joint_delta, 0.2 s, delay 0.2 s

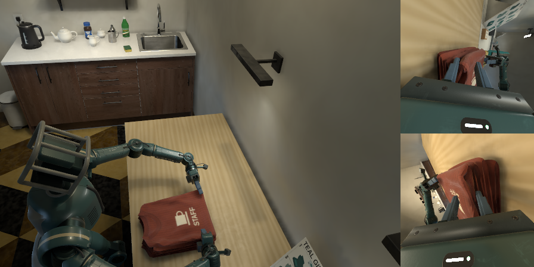R joints 77 37 -93 60 -32 58 2, 594 -130 88, 8 84 -53, -5 -53 -85, 40. L joints 78 26 -102 38 -10 62 -24, 647 123 90, 17 -90 -40, -16 -43 89, 36. Torso joints 358. Base. Camera 325 -846 1318, 23 75 -62, 97 -25 5

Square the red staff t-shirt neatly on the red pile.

R508512502502500514502510 L509529500530496501505508
